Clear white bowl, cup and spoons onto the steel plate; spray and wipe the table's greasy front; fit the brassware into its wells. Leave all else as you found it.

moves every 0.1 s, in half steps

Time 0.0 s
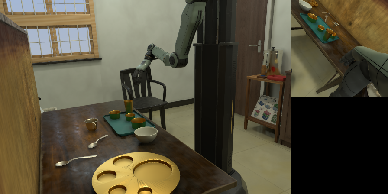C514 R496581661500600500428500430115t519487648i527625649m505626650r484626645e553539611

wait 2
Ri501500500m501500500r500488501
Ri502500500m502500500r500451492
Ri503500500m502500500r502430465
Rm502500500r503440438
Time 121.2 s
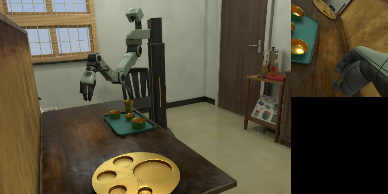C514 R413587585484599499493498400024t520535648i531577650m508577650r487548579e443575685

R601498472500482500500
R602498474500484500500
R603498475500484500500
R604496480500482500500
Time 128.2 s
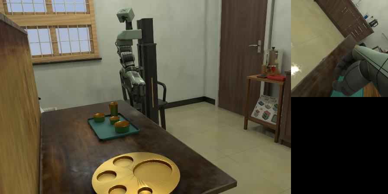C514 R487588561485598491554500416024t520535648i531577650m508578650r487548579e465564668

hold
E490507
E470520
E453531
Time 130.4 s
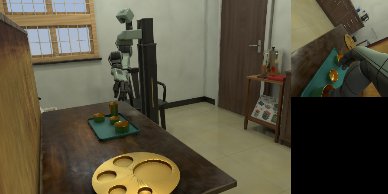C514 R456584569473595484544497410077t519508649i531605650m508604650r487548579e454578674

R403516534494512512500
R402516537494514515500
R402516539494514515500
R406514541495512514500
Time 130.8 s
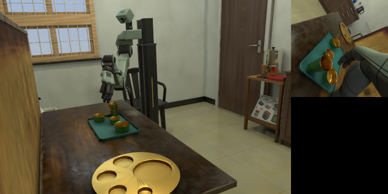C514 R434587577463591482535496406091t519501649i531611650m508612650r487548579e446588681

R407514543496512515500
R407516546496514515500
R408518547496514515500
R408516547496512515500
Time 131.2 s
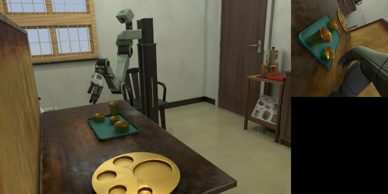C514 R412591587452586483526495404091t519501649i531611650m508612650r487548579e440597689

R409516549496512515500
R412516552496514515500
R413516554496514515500
R414518553498514517500
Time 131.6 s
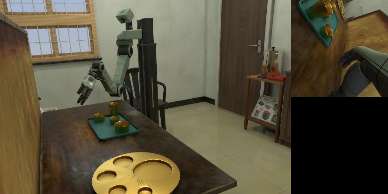C514 R392594599441579485517494402091t519501649i531611650m508612650r487548579e435605698

R414518553498514517500
R414518555498514517500
R414518558499514518500
R416516559499514518500
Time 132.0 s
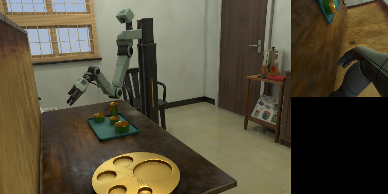C514 R372598611430571490508494400091t519501649i531611650m508612650r487548579e431611708

R418518560501514517500
R418518560501514517500
R418518560501514517500
R418518560501516517500
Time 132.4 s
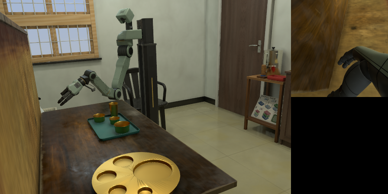C514 R353601625421561498498494400091t519501649i531611650m508612650r487548579e428616717

R420518560502516516500
R420518563503514518500
R421518565503514518500
R421518565503514518500
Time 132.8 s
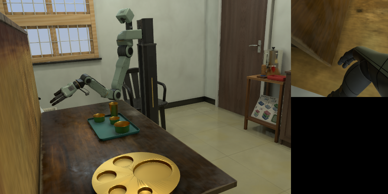C514 R334605640414551508487495401091t519501649i531611650m508612650r487548579e427619724

R422518566503514518500
R424518568505514516500
R424518568505514516500
R425518570505512516500
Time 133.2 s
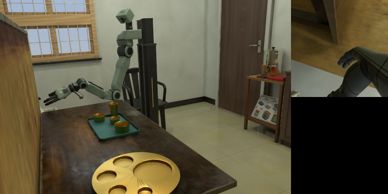C514 R317608655410540519477496403091t519501649i531611650m508612650r487548579e425621731

R426518571506512515500
R427518573505514514500
R431518575506514515500
R432518576506512515500
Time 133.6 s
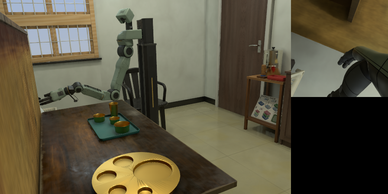C514 R300612672409528530468497405091t519501649i531611650m508612650r487548579e422622736

R434516578508512514500
R435516580508514514500
R436516581508514514500
R439516582507512512500
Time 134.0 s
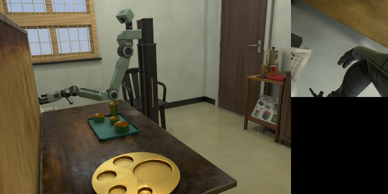C514 R285615690410517540459499409091t519501649i531611650m508612650r487548579e419622741

R444514575507510512500
R451512565507510510500
R465510547505508506500
R477506530504506505500
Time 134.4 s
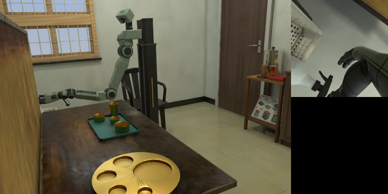C514 R275618705412509547453500412091t519501649i531611650m508612650r487548579e415621743

R491502514
R498500504
R500500500
hold
R498500501
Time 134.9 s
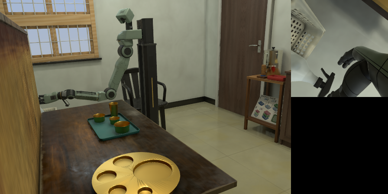C514 R273618707413507549451500413091t519501649i531611650m508612650r487548579e414621744

R491508504
R480518507
R470530513
R462536516
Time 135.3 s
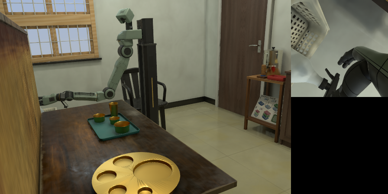C514 R268623709413507549451500413091t519501649i531611650m508612650r487548579e411619744

R462528519
R463516521
R465510519
R465504519
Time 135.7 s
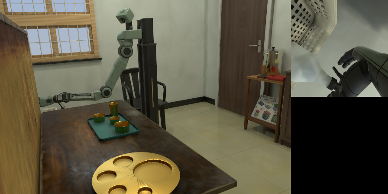C514 R260626714413507549451500413091t519501649i531611650m508612650r487548579e405616744

R469504516
R475502514
R486502508
hold
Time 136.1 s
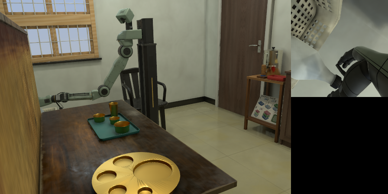C514 R255627716413507549451500413091t519501649i531611650m508612650r487548579e400613744

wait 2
Rt500502500i500498500m500497500
Rt500505500i500495500m500493500
Rt500509500i500491500m500490500
Rt500510500i500490500m500489500
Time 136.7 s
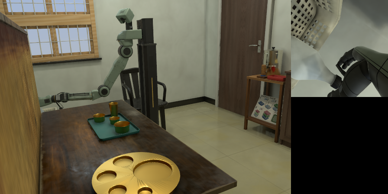C514 R255627716413507549451500413081t520506649i531606650m508605650r487548579e400613744

Rt500510500i500490500m500489500
Rt500509500i500490500m500489500
Rt500509500i500489500m500489500
Rt500503500i500501500m500489500
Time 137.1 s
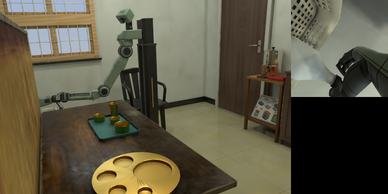C514 R255627716413507549451500413059t520515649i531596650m508591650r487548579e400613744

Rt500497500m500493500
Rt500500499i500498499m500499499
Rt500506499i500495499m500499498r500500498
Rt500509499i500494499r500500496
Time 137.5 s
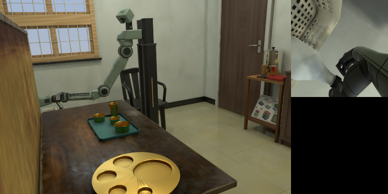C514 R255627716413507549451500413059t520514649i531596650m508588650r487548579e400613744

Rm500497500
Rr500500496
Rm500496500r500500497
Rr500500497
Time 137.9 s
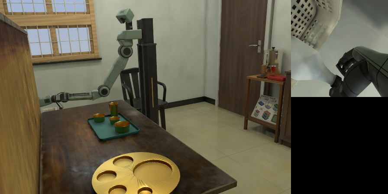C514 R255627716413507549451500413057t520515648i531595650m508588650r487548574e400613744

R500492500m500497499r500501497
R500480500
R502468499t499507500i499494500m500497499r500501498
R502458499t499505500i500495500m499497499r500501498
